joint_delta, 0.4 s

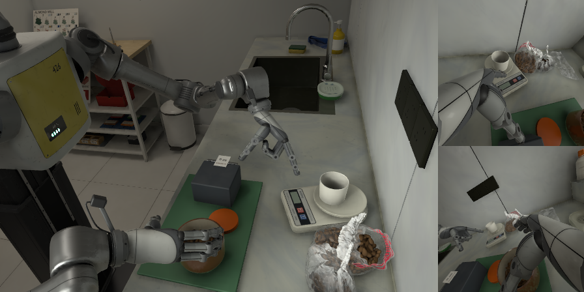R joints -3 54 -4 123 -115 36 -118, 505 -207 158, 22 85 -48, 97 -25 0, 104, tips 7 -27 125, 25 129 124, 6 129 125, -11 130 121. L joints 43 28 -31 103 55 -85 68, 653 43 129, -33 -55 -76, -93 6 36, 85, tips 9 10 133, 28 -143 117, 5 -40 74, -10 -38 68. Torso joints 763. Base. Camera 703 -651 686, -20 80 -57, 98 17 -10

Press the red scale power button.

R502477461473486473472500t500499499m500500500 L496469472469467528499499t500500500i500501500m500500501r500500500 B500500500
